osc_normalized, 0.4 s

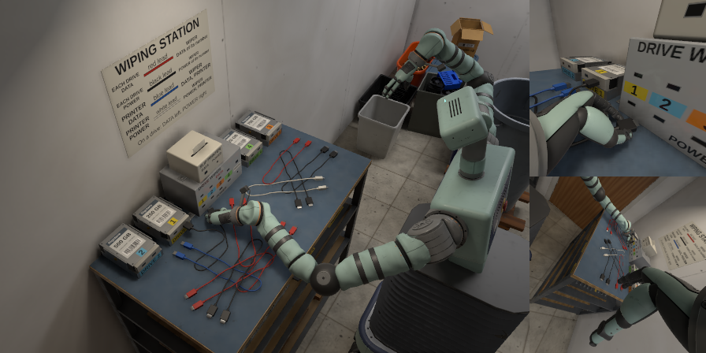R 420 -308 234, 16 -8 -98, 42 91 0, 81, tips 13 -10 103, 18 89 104, 3 90 105. L 757 377 10, 69 -38 -62, -48 -88 0, 8, tips 14 -24 104, 14 -53 105, 5 -37 59. Base. Camera 100 1050 1132, 39 -58 -71, -84 -55 0

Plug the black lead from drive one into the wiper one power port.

[0.000, 0.000, 0.000, 0.000, 0.000, 0.000, -1.00, 0.000, 0.000, 0.000, 0.000, 0.000, 0.000, 0.000, 0.000, 0.000, -0.001, -0.001, 0.016, 0.000, 0.000, 0.000, 1.00, -0.005, 0.054, 0.023, -0.012, -0.052, 0.025, 0.000, 0.000, -0.019, 0.000, 0.000, 0.000]
